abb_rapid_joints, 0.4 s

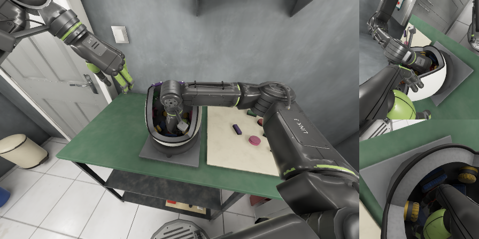R joints 94 29 -89 105 79 -96 -18, 458 -140 102, 20 -71 -68, 11 70 -70, 11, tips 13 33 122, 15 74 125, 7 44 63, -10 43 56, -22 41 51. L joints 104 29 -65 79 112 -96 -67, 496 87 321, 42 2 -91, 45 86 22, 43, tips 15 -18 124, 24 -76 125, 6 -76 125, -10 -40 66, -21 -39 59. Torso joints 431. Base. Camera 105 -21 501, 71 -18 -68, -24 -97 0
T_ROB_R: MoveAbsJ [93.8,28.7,-89.5,104.8,78.6,-96.0,-17.7], vmax, fine, tool0;
T_ROB_R: g_MoveTo 11.4;
T_ROB_R: Set_thumb [13.0,32.9,121.8];
T_ROB_R: Set_index [14.7,74.4,124.6];
T_ROB_R: Set_middle [6.7,44.1,62.9];
T_ROB_R: Set_ring [-9.7,42.5,56.4];
T_ROB_R: Set_little [-22.1,41.3,51.2];
T_ROB_L: MoveAbsJ [104.5,28.6,-64.8,78.9,111.5,-95.7,-66.6], vmax, fine, tool0;
T_ROB_L: g_MoveTo 43.4;
T_ROB_L: Set_thumb [15.1,-18.0,123.9];
T_ROB_L: Set_index [23.7,-76.4,125.2];
T_ROB_L: Set_middle [6.3,-76.3,125.4];
T_ROB_L: Set_ring [-10.0,-40.2,66.0];
T_ROB_L: Set_little [-21.0,-38.6,59.2];
Set_torso [431.2];
Set_base [0.0,0.0,0.0];

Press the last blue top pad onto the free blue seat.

T_ROB_R: MoveAbsJ [94.3,27.0,-88.0,102.6,79.5,-95.9,-17.1], vmax, fine, tool0;
T_ROB_R: g_MoveTo 7.6;
T_ROB_R: Set_thumb [12.8,35.1,121.4];
T_ROB_R: Set_index [14.6,68.5,124.0];
T_ROB_R: Set_middle [6.6,44.0,62.9];
T_ROB_R: Set_ring [-9.8,42.6,56.3];
T_ROB_R: Set_little [-21.8,41.2,51.2];
T_ROB_L: MoveAbsJ [104.4,28.6,-64.8,78.8,111.5,-95.7,-66.7], vmax, fine, tool0;
T_ROB_L: g_MoveTo 43.6;
T_ROB_L: Set_thumb [15.1,-18.5,124.0];
T_ROB_L: Set_index [23.0,-75.6,125.7];
T_ROB_L: Set_middle [6.3,-76.4,125.5];
T_ROB_L: Set_ring [-10.0,-40.1,65.2];
T_ROB_L: Set_little [-20.8,-38.9,58.5];
Set_base [0.0,0.1,0.0];
